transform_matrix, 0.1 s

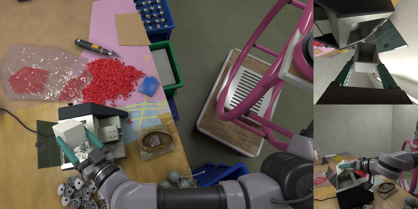R 800 -666 967, -26 -94 -23, 79 -34 51, 59. Camera 760 -444 1505, -28 -9 -96, -47 88 5
matrix: 0.562 0.787 -0.256 0.800 0.052 -0.342 -0.938 -0.666 -0.825 0.514 -0.233 0.967; gripper: 0.059

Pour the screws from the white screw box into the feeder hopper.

matrix: 0.659 0.719 -0.219 0.784 0.137 -0.401 -0.906 -0.665 -0.739 0.567 -0.363 0.973; gripper: 0.050
